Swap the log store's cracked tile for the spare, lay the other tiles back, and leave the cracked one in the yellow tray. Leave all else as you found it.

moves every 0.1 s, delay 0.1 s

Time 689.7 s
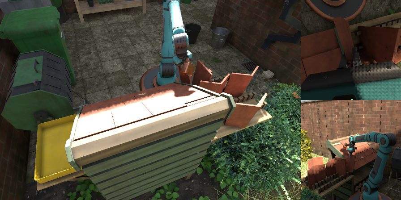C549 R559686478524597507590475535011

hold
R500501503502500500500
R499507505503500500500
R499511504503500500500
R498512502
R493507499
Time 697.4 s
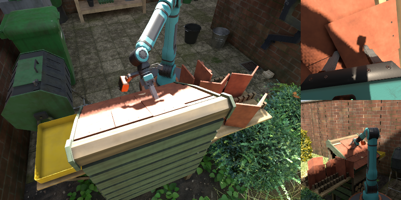C549 R510672404541569440510431428075

R502491499499485486500
R503491500496485489500
R504491501492484493500
R505490502488485497500
R504490503483489498500
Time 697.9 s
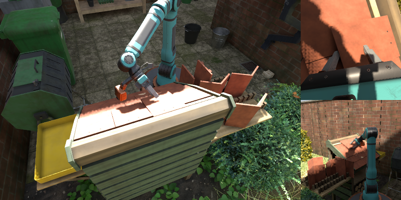C549 R510669405566559455516429431075

R503490503479495496500
R501490504478501494500
R500490504478504494500
R500490503478506495500
R501490502478508496506
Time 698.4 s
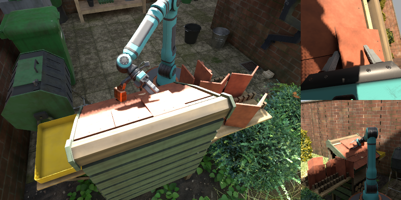C549 R510666407573542446517412455074

R501490501480510496500
R501490501480512496490
R501490500482513496500
R502491499483513496500
R502491497484514496500
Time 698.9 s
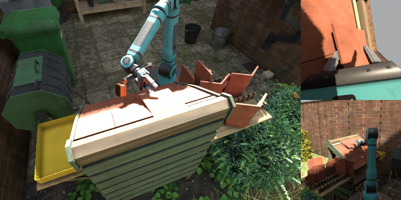C549 R510663408564517425507402483073

R503491495485515495476
R503490493486515495500
R505489491486514495485
R504490490487513494500
R504492491489511494493
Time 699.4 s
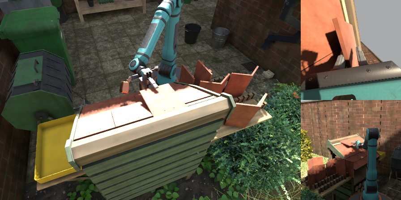C549 R511659405545493411498400507029

R504497493493507496500
R503503495
R502504497
hold
hold
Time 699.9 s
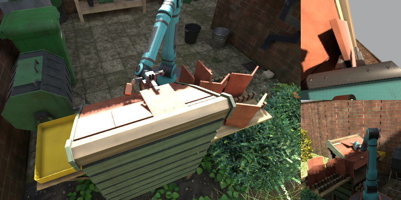C549 R512659402534482408494402517022

R500498501500500500478
hold
R500497501
hold
hold
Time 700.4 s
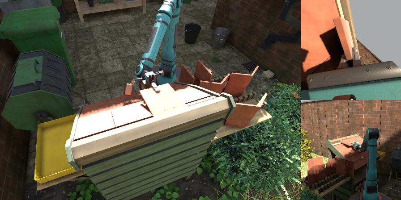C549 R512660402535483408494401516011

R500497502
R499496504
R498490509
R496483513
R495477516
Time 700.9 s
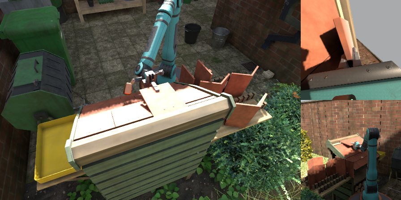C549 R512659403535484408494401515011

R495474517
R496481512497500499500
R499490505496500499500
hold
hold
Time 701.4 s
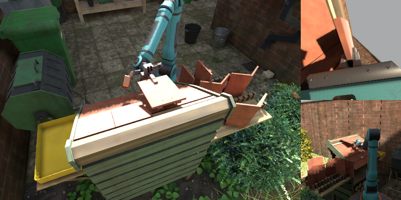C549 R510651409535483408494402516011

hold
R500496501
hold
R499496501
hold
R500496501
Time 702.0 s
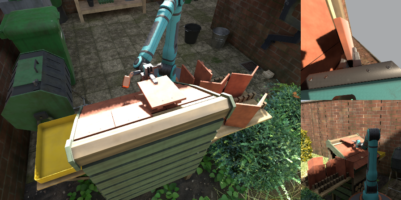C549 R510651408535482408494402517011

hold
hold
R507489508497497499500
R517481516497493498500
R536475529497486498500
R551473537497481497500
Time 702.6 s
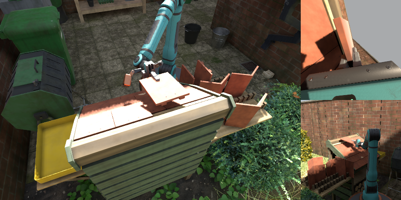C549 R514647412540481410492402517011

R559471543497479497500
R558468546496479496500
R551460547495482496500
R544452546494485495500
R539445543493488496500
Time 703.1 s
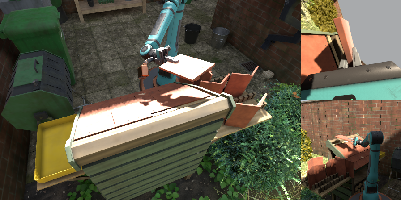C549 R539633433566476429482403516011

R536442541493489497500
R539443538494489500500
R546448537496488503500
R556460537499485507500
R562473536501483510500
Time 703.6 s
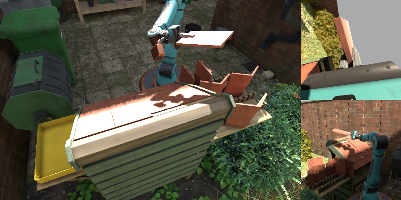C549 R559608451580474445481404518011

R564490535504482514500
R562502533506481517500
R556513532507482519500
R549521530507483520500
R542527530506485521500
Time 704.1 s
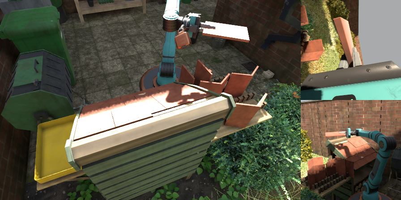C549 R588608467596505472507400506011

R537529530506485522500
R531531529506486522500
R525532527505487523500
R519533525504489523500
R515533524503489524500
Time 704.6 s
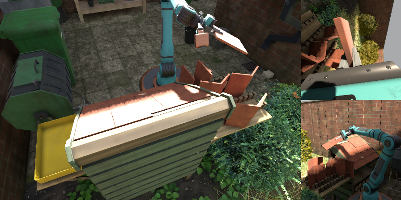C549 R603624481588547496547412502011

R510531522502490524500
R507530519501491525500
R503527516499492525500
R501525513498492525500
R499523510496492525500
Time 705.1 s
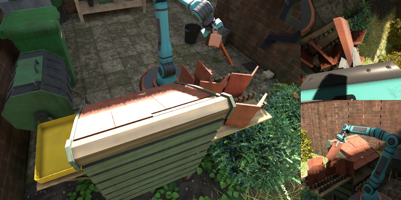C549 R607640490558581508581442511011

R498520507494493525500
R498516504492494525500
R499513501491495524500
R502510498489495524500
R505508496487495523500
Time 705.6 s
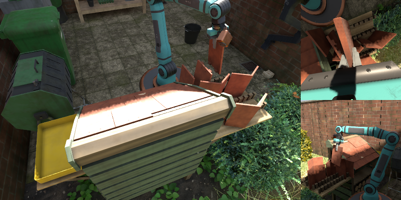C549 R605650491516599500596485525011

R510508496486495523500
R516510498485495522500
R524522505487495520500
R529537514492495517500
R526552523501498512500
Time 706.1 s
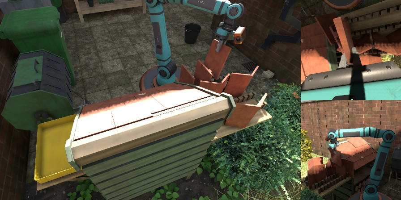C549 R612658491480595475591527531011

R518559527507501507500
R509553524509502504500
R504540519507502502500
R501526512504502501500
R499516507502501500500
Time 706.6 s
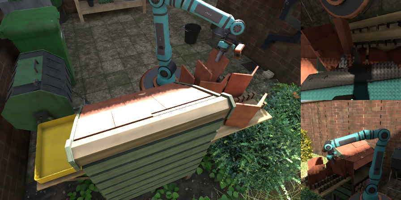C549 R619683501471594485588533533011

R499506503
hold
R500497501
R500497501500501501500
hold
R500497501501500502500
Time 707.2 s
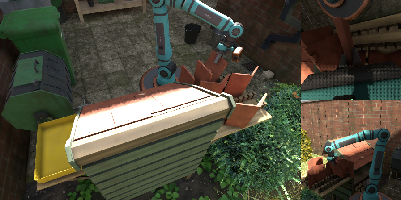C549 R619687502471595486589532533011

hold
hold
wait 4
R500498502
hold
hold
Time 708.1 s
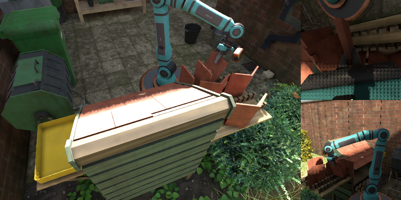C549 R619687502470595487588533533011

hold
R498501501500500501500
R498506502
R498510502
R501511502
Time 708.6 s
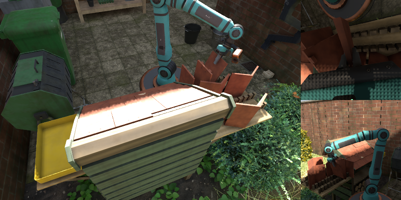C549 R619689502470594488588533534011

R506507504501501500500
R509502505501501498500
R501499501503500492500
R489497497505499486500
R479498493507500479500
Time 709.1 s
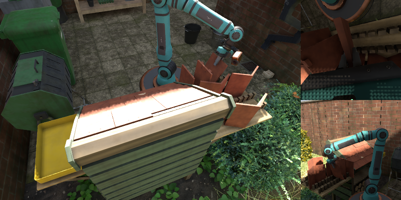C549 R619692502472595490589530534011

R476500492507500477500
R479503493506500481500
R484507495504500486500
R490516497
R494522498
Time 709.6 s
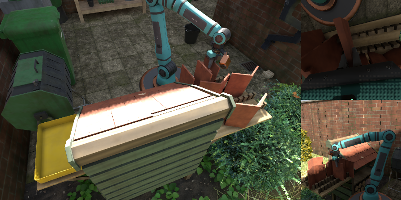C549 R609695498497600499593503535011

R497522500501500498500
R498515500
R499507501500500500500
hold
hold
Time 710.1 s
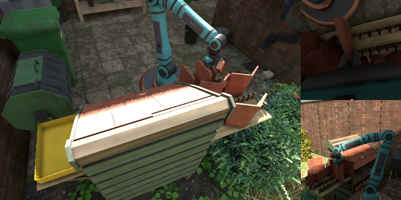C549 R608703498500600499594501535011

hold
R500501500500500499515
hold
hold
hold
R500497502
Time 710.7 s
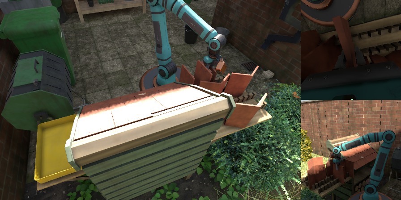C549 R608704497501600500594500535026

R500493501
R500484501
R501471501
R501460501500500500504
R500454501
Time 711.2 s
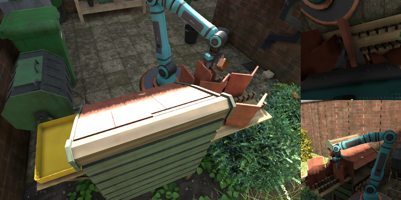C549 R608696498501600499594500535026

R502449495499503498540
R505444486498509494540
R500446474497516490521
R488456463497520488500
R473469458497521488500
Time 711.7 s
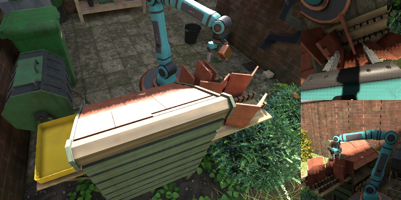C549 R608672491509599496597492522072

R461481458497519489500
R454490462497518490500
R449496466497516492500
R446498469497516493500
R444500471497515494500
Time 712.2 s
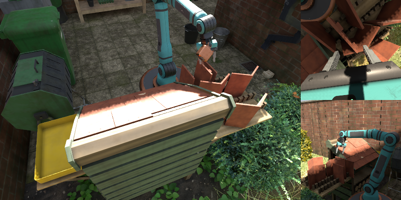C549 R589665472525596488596474493072

R444502473497515494500
R443504474496516494500
R441504474496516494500
R439504473496517494500
R437504470496518494500
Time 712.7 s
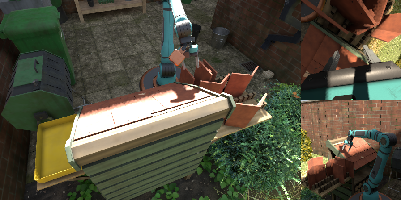C549 R562665459532592476588462471072

R436504467495519494500
R437504463494519493500
R438504460495519493500
R439503458495519492500
R440503457495518492500
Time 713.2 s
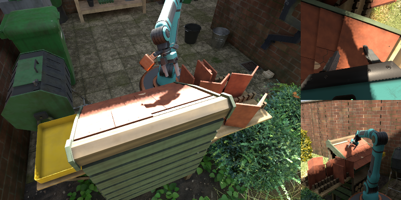C549 R532667441533585460570449449072

R441503456495518492500
R441503455496518492500
R441504455496519492500
R440504456495519492500
R440503458495519492500
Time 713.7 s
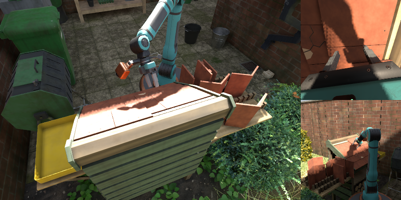C549 R504668419531578445544437436072

R438503460495518491500
R437504462495518491500
R441505466496517492500
R453506473497514494500
R467507480497510496500
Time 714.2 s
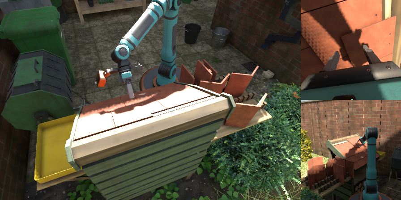C549 R476670401524569432515428432072

R481508487498506498500
R491506492499503499500
hold
R499501499
hold
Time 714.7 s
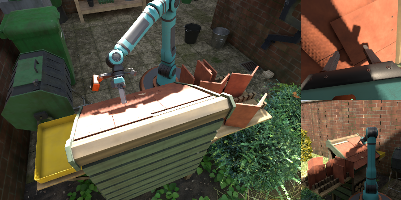C549 R469673396521567429508426433072

hold
R501499501
hold
R502499501
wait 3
R503501495
R505503490
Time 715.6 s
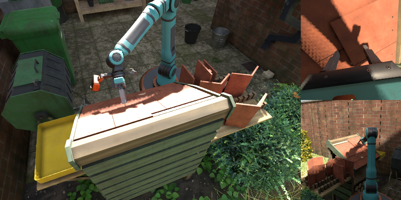C549 R469673396521567429508426433072

R506501487
R506497488
R505496490
R504498492
R503497493
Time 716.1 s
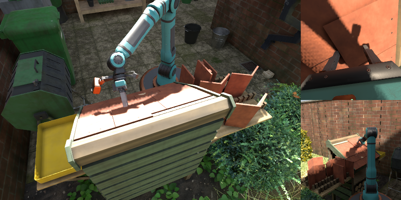C549 R471673391521568429508427432073

R503496493499501499500
R503496494
R503496494499500499500
R503494495500495495500
R502493496502489490500
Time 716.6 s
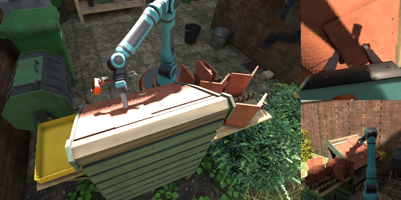C549 R472673389521568430508428432074

R502491497503486487500
R502490497503486486507
R502490498502486485500
R503490498501486485500
R503491498498485486500
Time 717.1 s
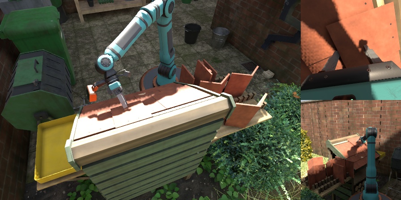C549 R471671389547568443511432428075

R504490499496485489500
R505491500492484493500
R506490501488485497500
R505490502483490497500
R503489503479495496500
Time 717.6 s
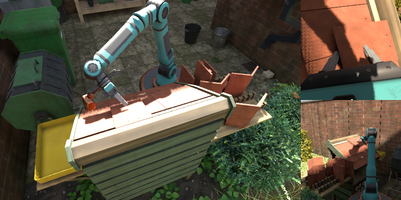C549 R472669390569558456520427435075

R502489503477500494500
R501490503477504494500
R501490503478507495500
R501489502478508496505
R502490501479510496500
